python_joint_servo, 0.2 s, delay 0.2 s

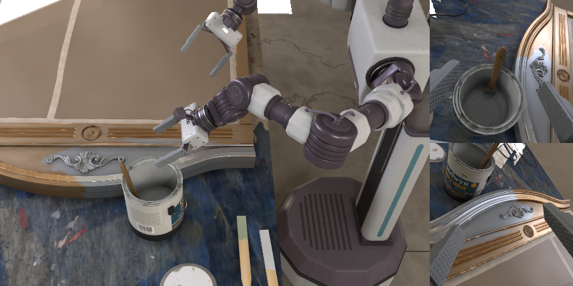R joints 77 37 -52 118 -66 -24 -117, 588 -18 344, 60 63 -49, 74 -22 63, 104. L joints 119 49 -112 103 -57 -26 -36, 688 305 339, 79 7 -61, 8 -100 -1, 104. Torso joints 690. Camera 571 1236 1462, -2 -64 -77, -100 1 2
right.servo_j([1.345, 0.643, -0.912, 2.065, -1.145, -0.418, -2.040])
right.gripper.move(0.104)
left.servo_j([2.083, 0.851, -1.959, 1.800, -0.987, -0.452, -0.637])
left.gripper.move(0.104)
torso.move(0.690)

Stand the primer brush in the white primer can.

finish()
